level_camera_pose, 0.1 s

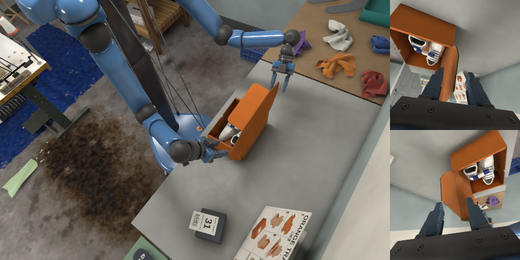R -40 931 455, 58 73 36, -54 2 84, 46. L 240 985 772, -27 74 -61, 91 -1 -41, 46. Base. Camera 2030, -13 85 50, 99 15 0
R490733364558573536446502584046 L560746443473574439591499459046 B500500500

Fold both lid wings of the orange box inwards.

R494736358551574544434501575046
